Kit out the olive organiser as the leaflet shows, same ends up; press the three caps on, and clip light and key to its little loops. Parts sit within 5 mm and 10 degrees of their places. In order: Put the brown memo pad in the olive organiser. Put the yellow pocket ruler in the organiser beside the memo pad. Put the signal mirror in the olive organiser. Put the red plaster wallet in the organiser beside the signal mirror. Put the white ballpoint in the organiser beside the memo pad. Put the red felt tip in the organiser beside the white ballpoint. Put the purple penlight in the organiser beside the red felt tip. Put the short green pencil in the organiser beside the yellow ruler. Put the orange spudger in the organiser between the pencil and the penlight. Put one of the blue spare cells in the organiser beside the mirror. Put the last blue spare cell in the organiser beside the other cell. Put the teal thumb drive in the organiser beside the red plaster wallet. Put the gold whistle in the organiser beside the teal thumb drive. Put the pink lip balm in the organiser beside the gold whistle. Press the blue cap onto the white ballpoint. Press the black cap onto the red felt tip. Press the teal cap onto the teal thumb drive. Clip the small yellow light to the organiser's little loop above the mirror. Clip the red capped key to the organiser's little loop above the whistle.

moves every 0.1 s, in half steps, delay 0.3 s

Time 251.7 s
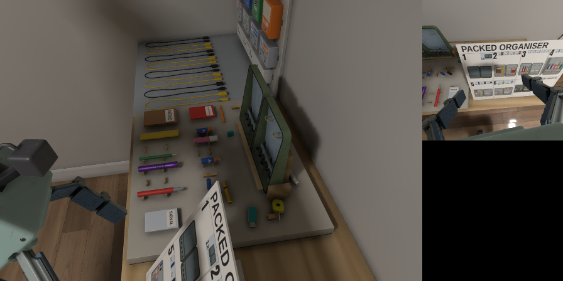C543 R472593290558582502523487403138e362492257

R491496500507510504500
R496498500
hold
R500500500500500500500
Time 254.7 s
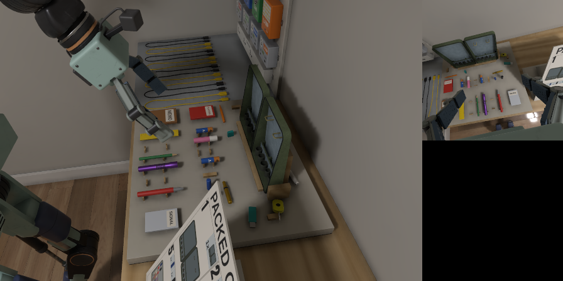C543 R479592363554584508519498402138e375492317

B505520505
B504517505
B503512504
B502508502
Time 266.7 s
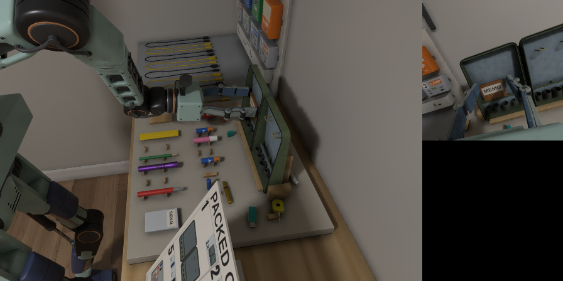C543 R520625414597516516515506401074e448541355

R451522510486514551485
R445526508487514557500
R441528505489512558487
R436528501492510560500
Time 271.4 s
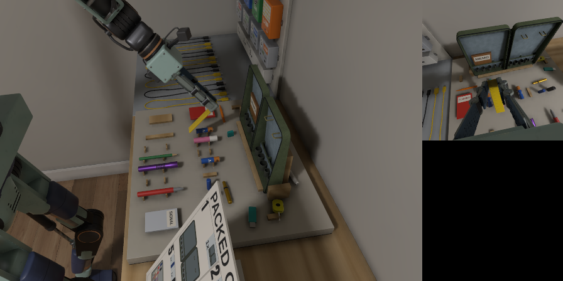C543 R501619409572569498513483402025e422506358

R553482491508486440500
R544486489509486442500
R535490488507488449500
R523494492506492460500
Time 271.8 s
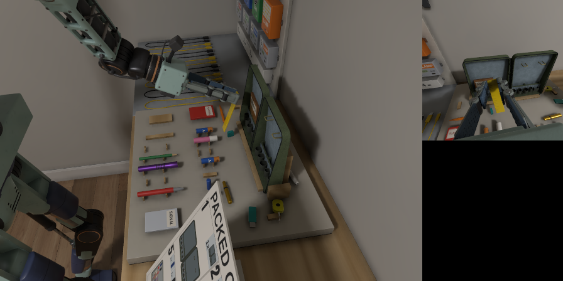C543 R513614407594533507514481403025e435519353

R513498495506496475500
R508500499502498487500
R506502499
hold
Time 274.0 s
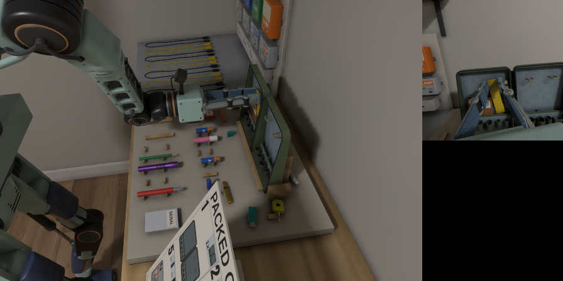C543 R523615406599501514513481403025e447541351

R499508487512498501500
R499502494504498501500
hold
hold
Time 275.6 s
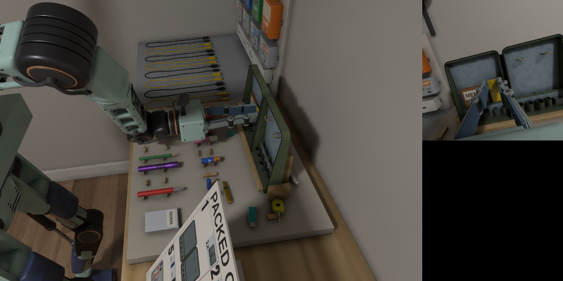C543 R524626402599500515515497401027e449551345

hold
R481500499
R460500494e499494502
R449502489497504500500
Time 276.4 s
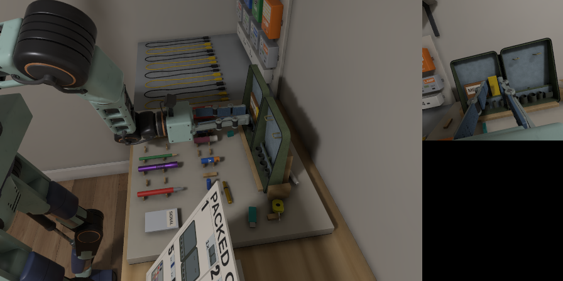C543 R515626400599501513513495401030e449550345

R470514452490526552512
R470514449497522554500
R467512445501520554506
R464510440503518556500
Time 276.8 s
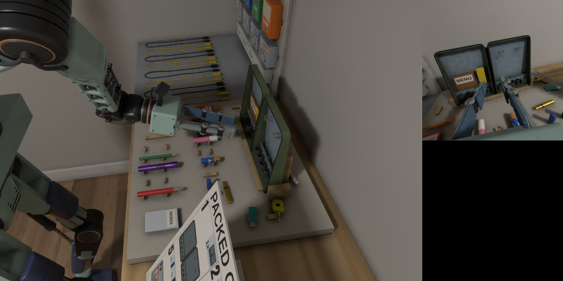C543 R507628392596529495498489401040e445540343

R462512439504516557505
R459510440505512555500
R459508440508510555504
R462508446509506550500
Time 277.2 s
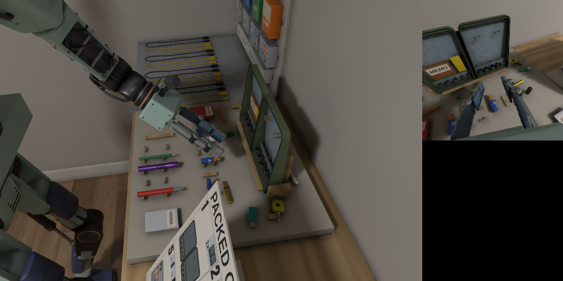C543 R500631380574564482489486402051e432521339

R467506450508504547503e466490471
R467508445508502547500e482516449
R464508440510498551500e494536432
R460508438511494554500e504552427
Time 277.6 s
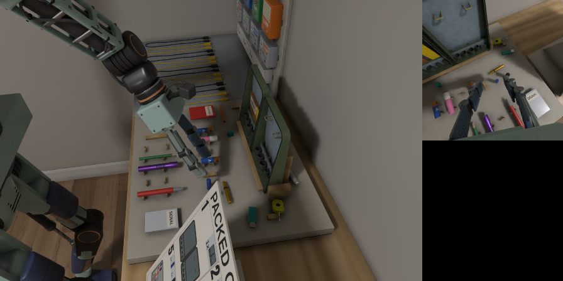C543 R492632367544588483488486402060e418509337

R457510436513490555500e512564430
R460512435512482545500e508562440
R468514438511478532500
R477516452508480520500
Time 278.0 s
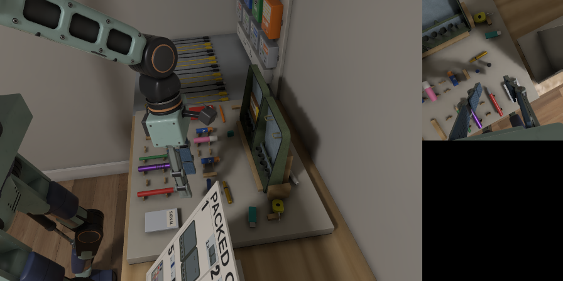C543 R484633354508599490495491401062e415515324

R489518470505486511500
R496514488501492506500
hold
R500502500
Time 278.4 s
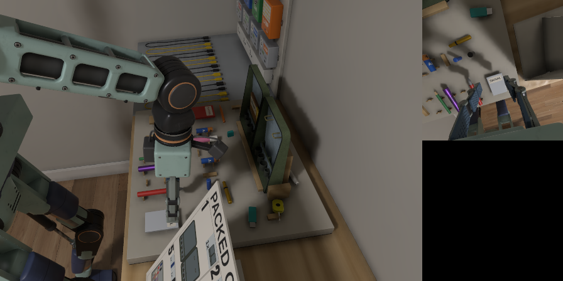C543 R478636342487599498510499400062e416526313

R500500497500500500500
hold
R500500500
hold
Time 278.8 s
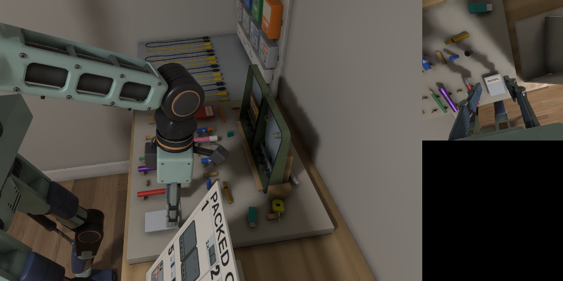C543 R478638341486599498512500401062e417528312

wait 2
R500500503
hold
R500500500
hold
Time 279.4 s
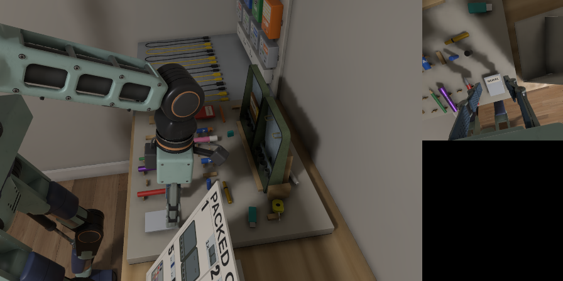C543 R478638341486599498512500401062e417528311

hold
R503514500500498500500
R507528497499496502500
R507534497499496502500
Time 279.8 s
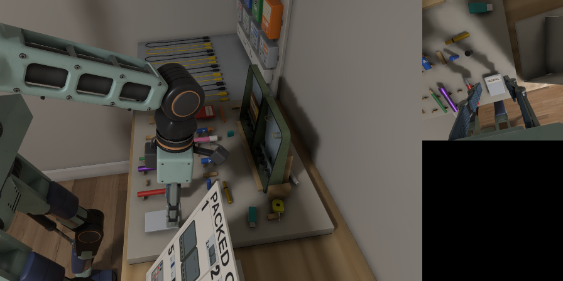C543 R478638341486599498512500401062e417528311

R503530500
R500516500
hold
hold
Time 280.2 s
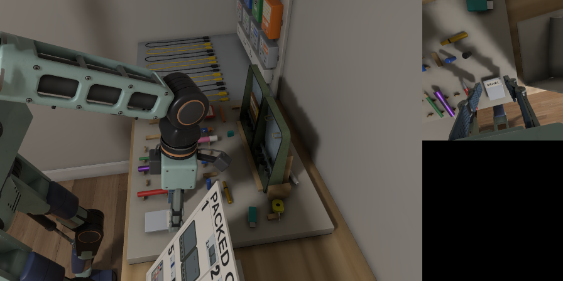C543 R479643341485599497514500401062e419531311

R500500500501500498482
hold
hold
hold
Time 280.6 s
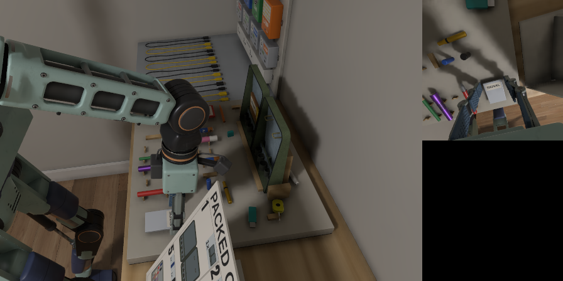C543 R479645341486599497515500401059e420532311

hold
hold
R502482504498502499500
R505464511497504493500
R513452524493512478500
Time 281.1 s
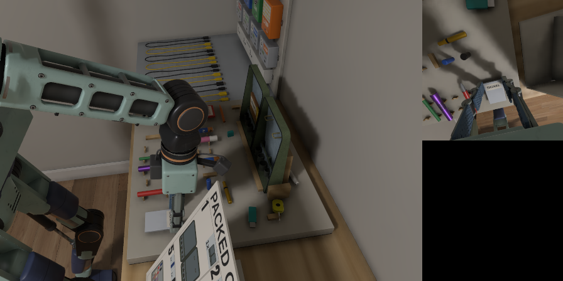C543 R479645341486599498515500401049e420532311

R525446537492518463500
R538444551491518454500e463422545
R547450555490516449500e472426561
R553460557492510448500
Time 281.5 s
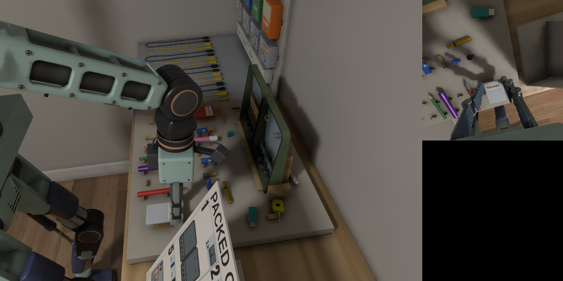C543 R481637345497600495508495400049e414521316

R554466555494506449500
R550472547497502452500
R546480542499498456500e502480538
R542486534501494460500e514504505
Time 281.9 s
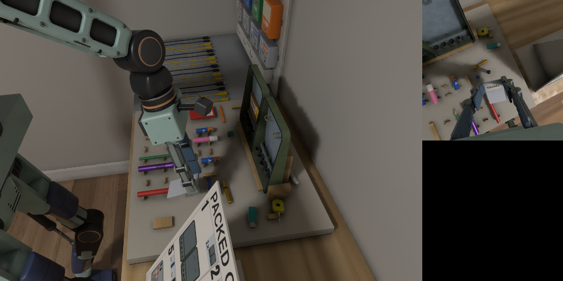C543 R490628355529595487496488401049e410509326

R543488530502492462500e520524478
R546490532506490460500
R550490533508490457500
R551490531511486454500
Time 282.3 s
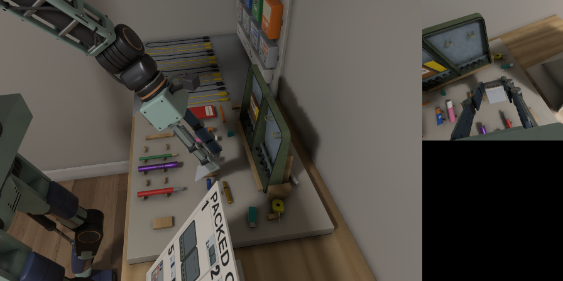C543 R501623365561578487494489401049e412506334

R551490531513484450500
R551490528516482450500
R549494524516482453500
R541496519518484457500
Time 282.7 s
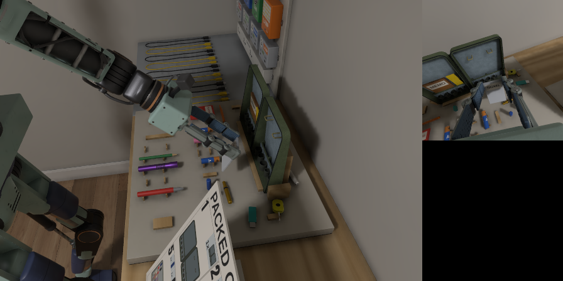C543 R512621373583555498500496400049e421524320

R532498513516486463500
R523498506511492471500
R513500502507496480500
R507500500
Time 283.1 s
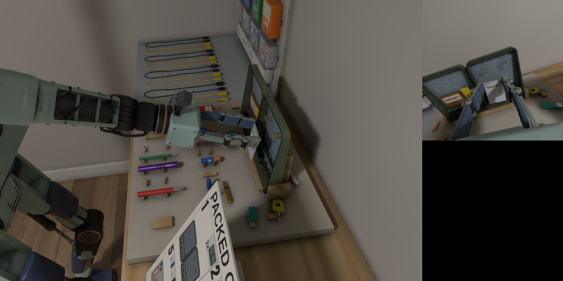C543 R520620378595527513512506401049e425544309

R506500499501498498500
hold
hold
hold
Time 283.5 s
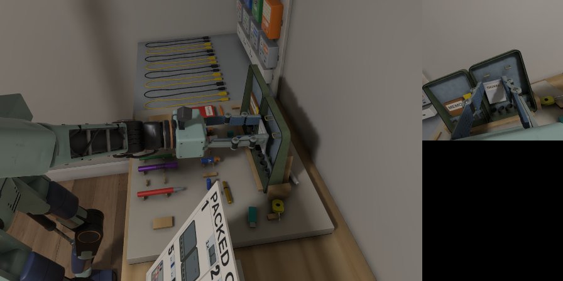C543 R524619379598512519517510402049e425557304

hold
hold
R508502503498500499500
R514504508
R516506509
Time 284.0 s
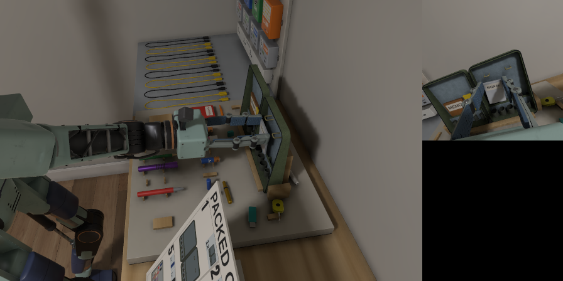C543 R524619379597512519518510402049e425557304

R514506508
R509508504
R503512502
R502512501500500497500
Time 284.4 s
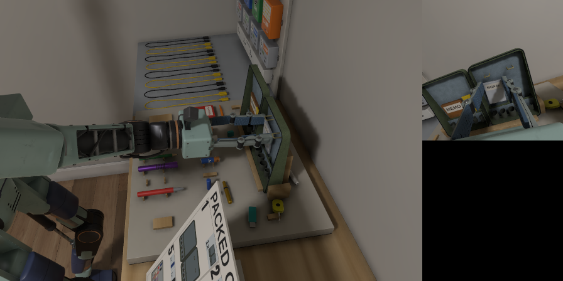C543 R527620380598511519518510402049e428559306

R502510501
R502504494
R502502490
R501504491
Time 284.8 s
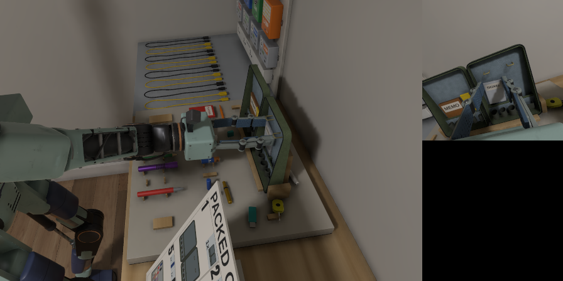C543 R528623381598511519518509402049e428561306

R501508496
R500512500
R499512502
R499508502
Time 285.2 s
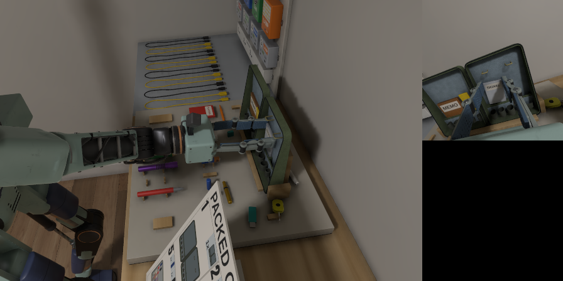C543 R528623380598510519518509402049e428562305

hold
hold
hold
R499508502
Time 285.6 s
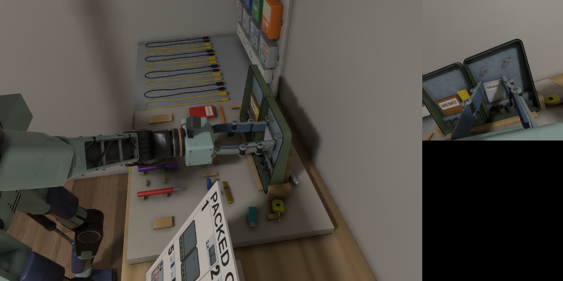C543 R528625380598510519518509402049e429564305

R498516503
R499512502
R499506502502500501510
R498506499500500503505
R500504497
hold
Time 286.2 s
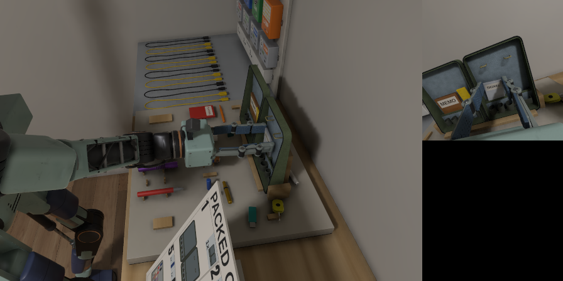C543 R528627380598510519518509402049e429566306

hold
R501500498
hold
hold
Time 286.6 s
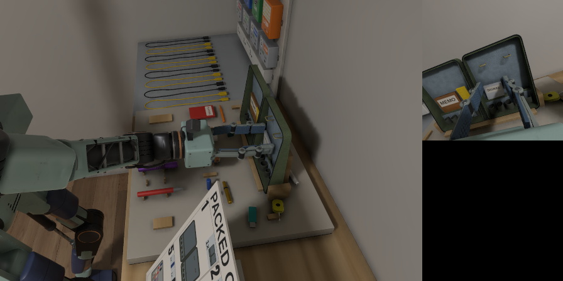C543 R527628380598511519518509402054e429565305

R488498496
R476498493
R471496492
R473496496
R483498500
hold
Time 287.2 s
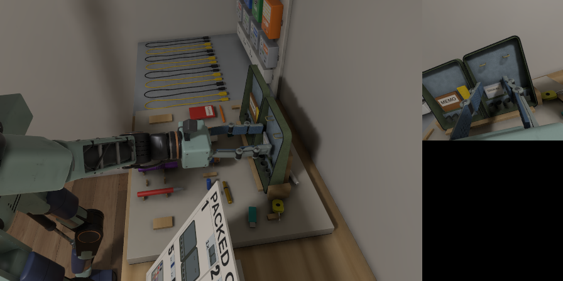C543 R525627379598511519518509402054e428565304

hold
hold
R500500500
hold
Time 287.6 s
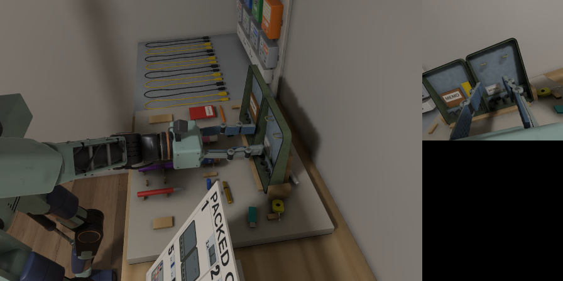C543 R521627379598511519518509402054e426564303

hold
hold
hold
R485506514496502512500
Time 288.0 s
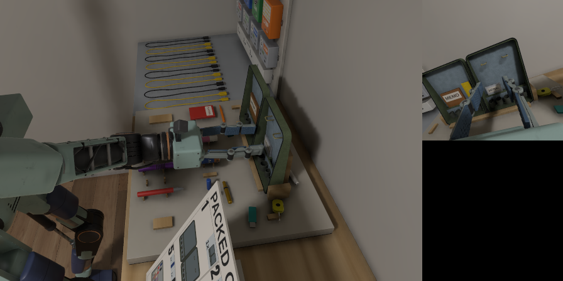C543 R521627379598511519518509402054e426564303

R471512531492502526504e517440529
R467514555488502538500
R472518568486504544506
R475520578487504547500
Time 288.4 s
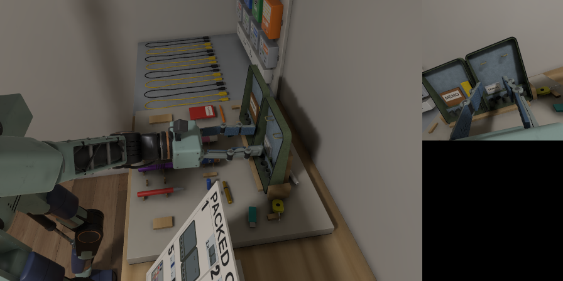C543 R520627379597514518517509402054e426563304

R477520582487504547500
R479516576489504546503
R480514574491504545505
R481512569492502543500
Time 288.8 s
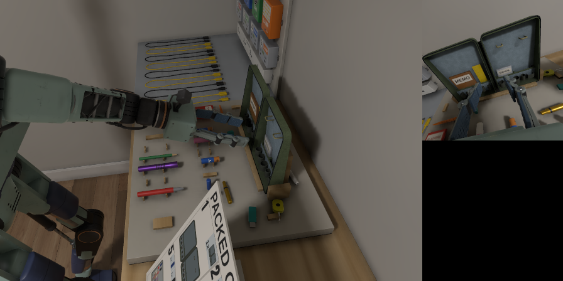C543 R514631393589544513513504401061e434545318

R481510569493500544500
R479508566495500545500e513482565
R477508567495500545500e521506557
R472510571494500550500e531530553
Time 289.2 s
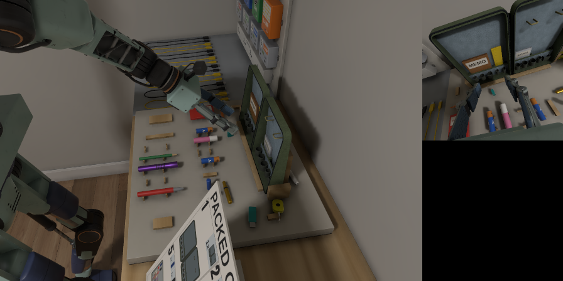C543 R510634410570572507510500401066e438531339

R467512572494498554500e538550554
R464512562494496550500e539560549
R467512548496496544500
R477508530497498532500
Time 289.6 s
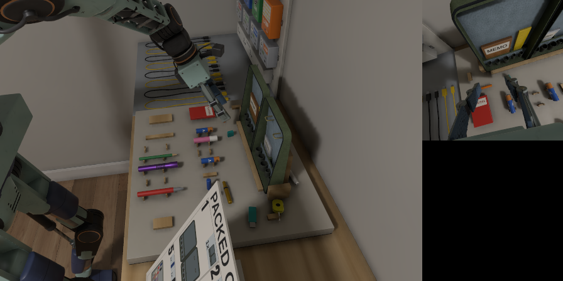C543 R504636427537593503510499401066e445534356

R487506515497498518500
R494506505499498509500
hold
R500502500
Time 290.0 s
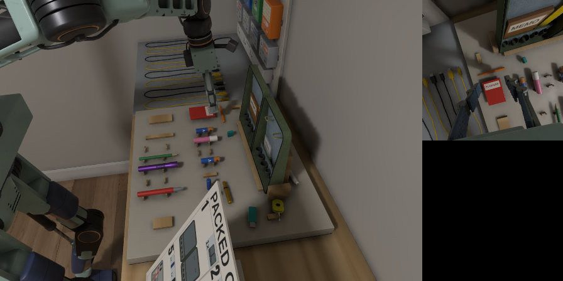C543 R499638436510599501513499401066e450543363

R500500500500502500503
hold
R501500498500500500500
hold
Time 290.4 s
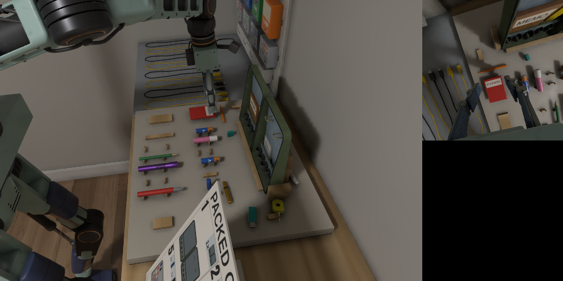C543 R498638437506600500514499401066e450544364

R500500500
hold
hold
R500514500500498500500
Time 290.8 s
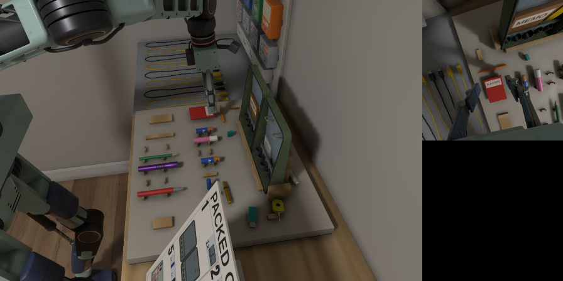C543 R498638437506600500513499401069e450544364

R501526498
R501530498
R502526501
R502516501
R500506500
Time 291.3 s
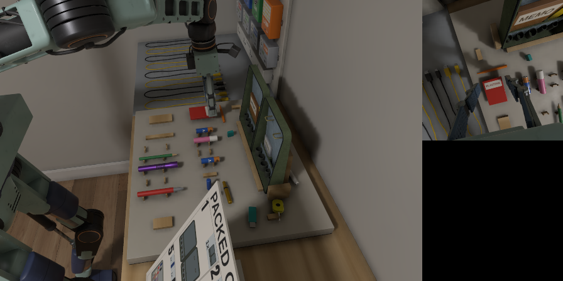C543 R498643436506600500514499401069e451547365

hold
hold
R500500500501500498483
hold
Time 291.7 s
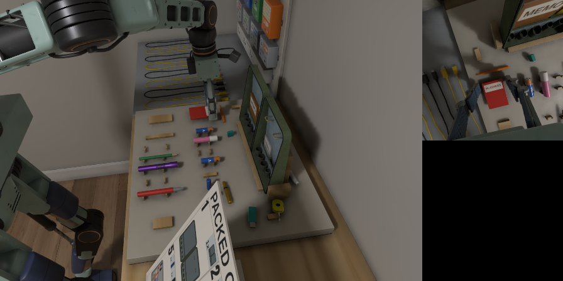C543 R498645436506600500514499401069e452548365

hold
hold
hold
hold
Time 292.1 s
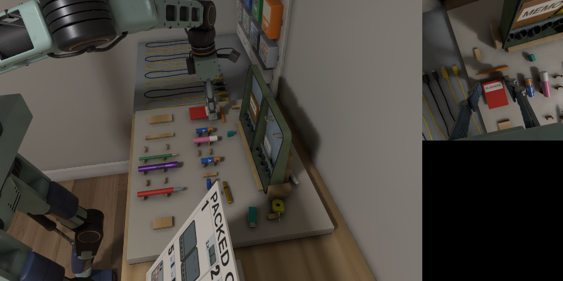C543 R498645436507600501514500401056e451547364

hold
hold
hold
hold
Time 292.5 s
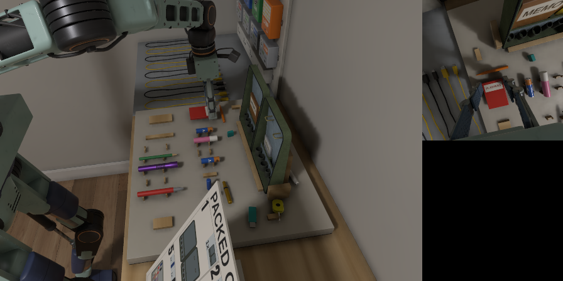C543 R498645436507600501514500401055e451547364

R502482497501500496500
R507462490501500488500
R519448467502500472500
R529444442504500456500
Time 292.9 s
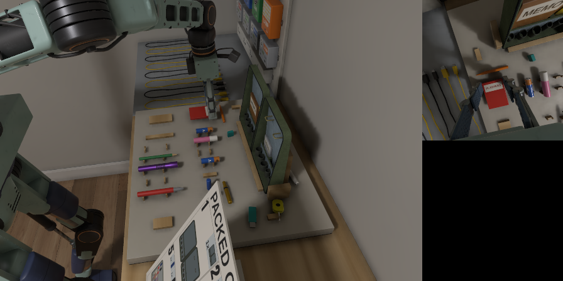C543 R498645436507600501514500401055e451547364

R532446423505500447500e441410431
R531454417505500447500e438420439
R529464417504500449500e443436453
R525472420503500451500e457460457
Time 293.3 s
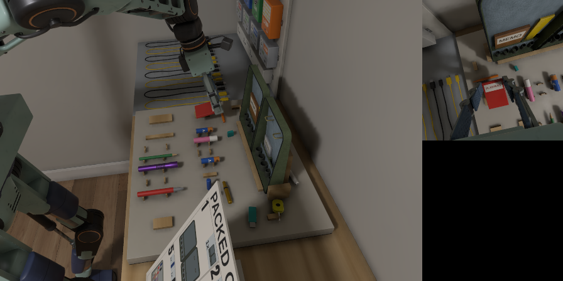C543 R503633427532595503514498401055e445534356

R523480426501500454500e474490453
R523484428499500456500
R524484427501498454500
R524484427500496451500
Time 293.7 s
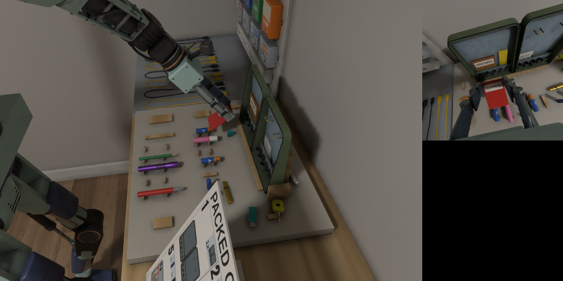C543 R509626407568573505513495401055e432520342

R527486423501496450500
R530488423500496448500
R532488423500496448500
R534490426498494450500
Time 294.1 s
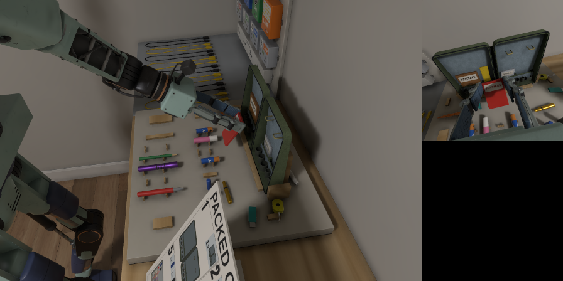C543 R513623393586550507513492401055e431526331

R538490432499494453500
R536492445498494457500
R527494465499494467500
R518496481499496477500
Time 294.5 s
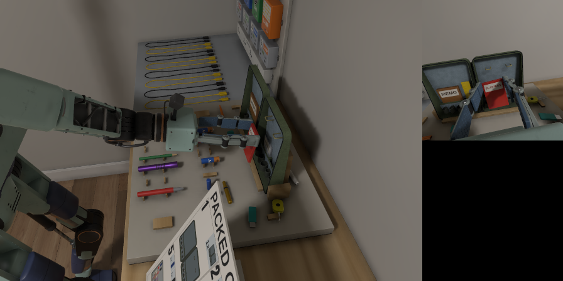C543 R521621375599511511513487402055e430549312

R510498492501500488500
R506500499501500496500
hold
hold
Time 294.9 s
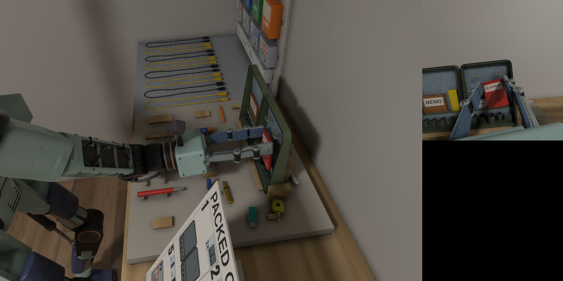C543 R525620370599493514513484402055e430558309

hold
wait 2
R508502499
R518504495
R522504496
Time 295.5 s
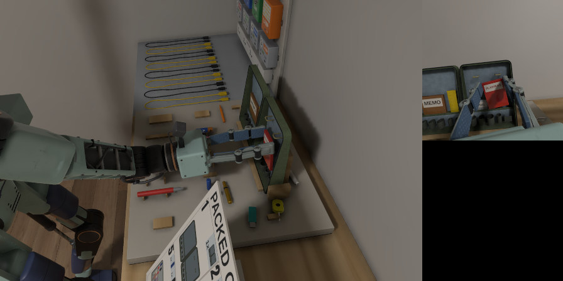C543 R526620370599493514513484402055e431559309

R519504497502498501500
R511508498
R505510496
R501510498
